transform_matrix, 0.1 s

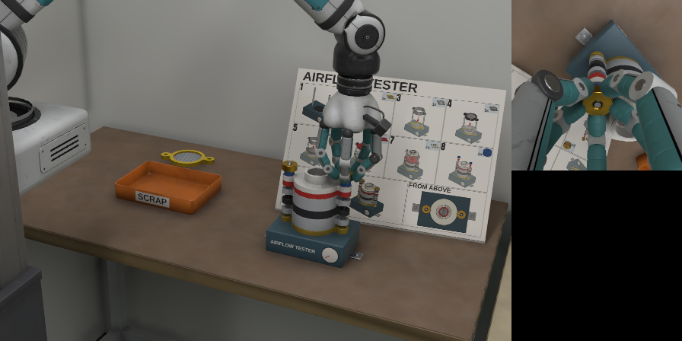R 386 -488 166, -1 0 -100, 17 99 0, 22, tips 0 -18 147, 18 -6 147, 12 15 146, -11 16 147, -17 -6 145. Camera -783 -766 690, 85 33 -40, 37 -93 2
matrix: -0.986 0.167 -0.005 0.386 0.167 0.986 0.003 -0.488 0.006 0.002 -1.000 0.166; gripper: 0.022; thumb: 0.000 -0.018 0.147; index: 0.018 -0.006 0.147; middle: 0.012 0.015 0.146; ring: -0.011 0.016 0.147; little: -0.017 -0.006 0.145

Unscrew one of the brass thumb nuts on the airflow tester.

matrix: -0.962 -0.274 -0.002 0.386 -0.274 0.962 0.004 -0.488 0.001 0.004 -1.000 0.167; gripper: 0.009; thumb: 0.000 -0.018 0.146; index: 0.017 -0.005 0.146; middle: 0.011 0.015 0.146; ring: -0.010 0.015 0.146; little: -0.017 -0.005 0.145
